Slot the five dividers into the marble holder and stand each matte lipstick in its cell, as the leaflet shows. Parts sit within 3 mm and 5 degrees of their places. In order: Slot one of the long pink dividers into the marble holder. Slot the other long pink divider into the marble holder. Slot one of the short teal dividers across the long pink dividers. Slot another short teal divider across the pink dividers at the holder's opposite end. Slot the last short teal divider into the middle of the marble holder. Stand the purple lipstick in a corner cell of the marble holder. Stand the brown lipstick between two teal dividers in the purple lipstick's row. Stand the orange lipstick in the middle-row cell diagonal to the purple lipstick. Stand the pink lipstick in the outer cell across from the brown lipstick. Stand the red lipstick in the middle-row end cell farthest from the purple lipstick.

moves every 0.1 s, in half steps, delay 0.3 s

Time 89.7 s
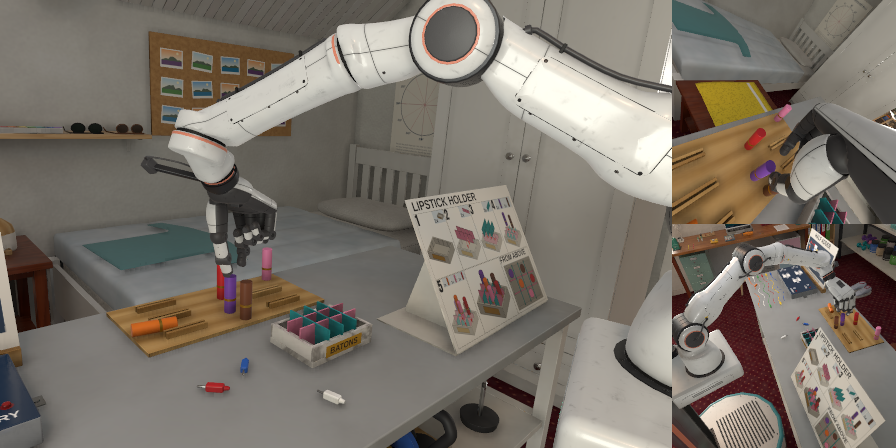C514 R455579475503600503529496596019t522538676i521595678m509562605r486557594l470555584e537479401

R500510497
R498520496501500501500
R500528497
R501528499t500502500i500497500
R501526499t500507500i501492500
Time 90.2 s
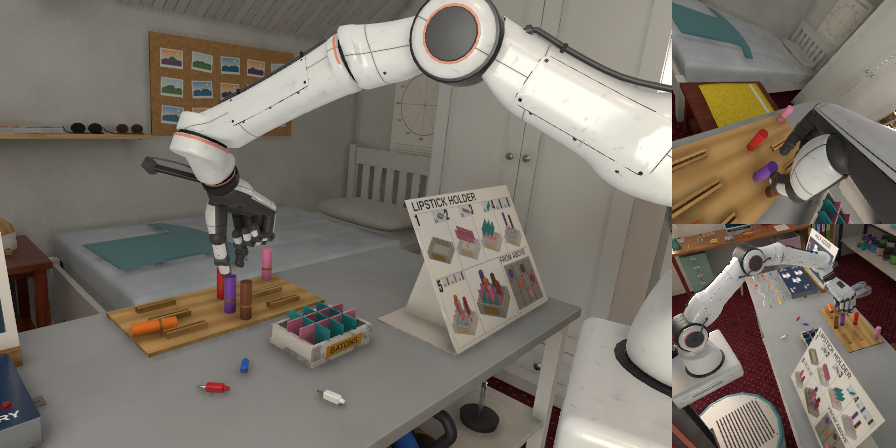C514 R454581475501600504528496596019t522538676i521595678m509562605r486557594l470555584e537479401

R501520499t500501500i500498500
R503510500t500505499i500495499m500500498r500500498l500500498
R503502500t500502500i500497500m499500500r501500500l501500500
Ri500496500r500500501l500500501
Rt500502501i500497501m500500501r500500501
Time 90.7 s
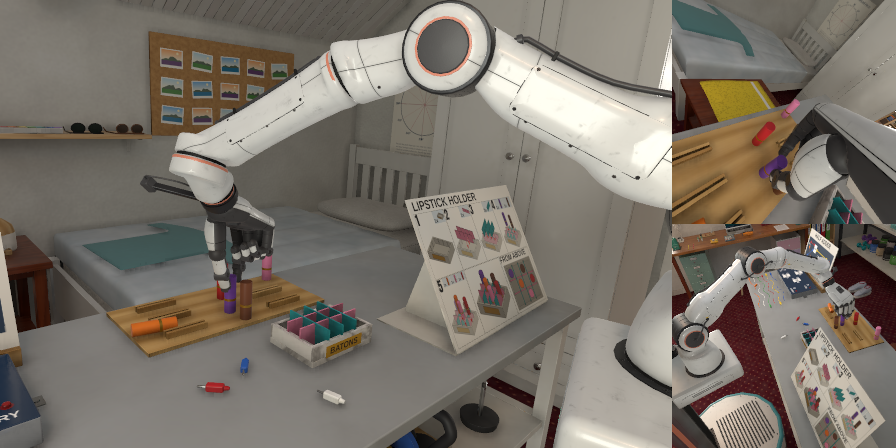C514 R454588475501600504528496596012t522543676i522590678m509562605r486557594l470555584e535482402

Rt500499500i499500500
Rt500502499i500497499m500500499r500500499l501500499
R503496500t500503499i501496498m500500496r500500496l501501496
R501484501
R500468500t500504499m500500495r500500496l501501496
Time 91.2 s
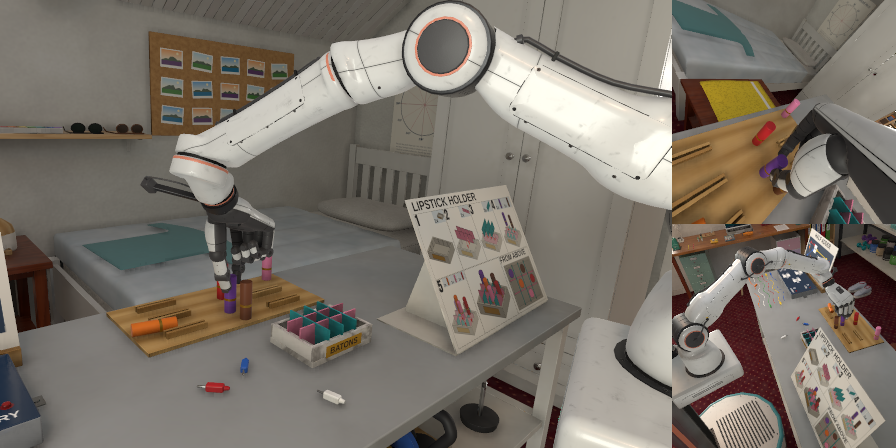C514 R454588475501600504528496596010t522544677i522587678m509562605r486557594l469555585e535482402

R501450499t500505499m500500495r500500496l500501497
R504436498r500500496l500501497
R508418497i500497499m500500496r500501496l500501497
R516410488i500496499m500500496l500501497
R542430465i500495499r500501497
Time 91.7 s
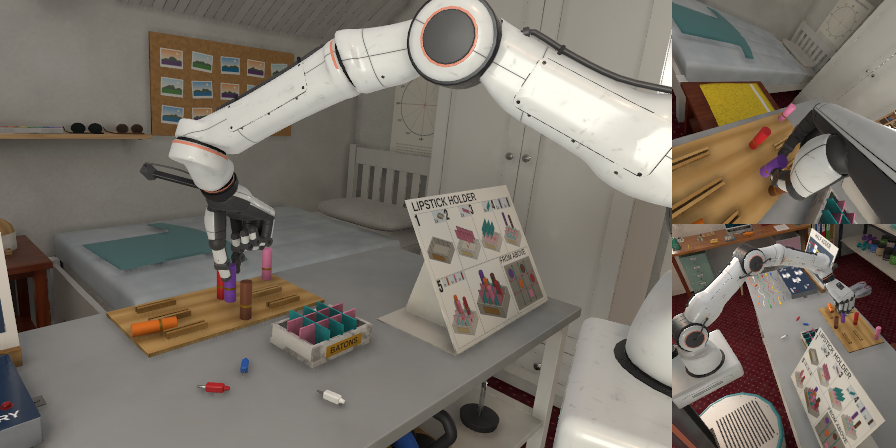C514 R454581475501600504528496596008t522544676i523586677m509562598r486557588l470557579e537480401

R570456444t501506499i501494499m500500497r499501497l500501498
R587482431m500501497l500501498
R593494428t501508498i501493498m500501497r500501497l500501498
R596502425t501509498i501492498m500501497r500502497l501501498
R589506429
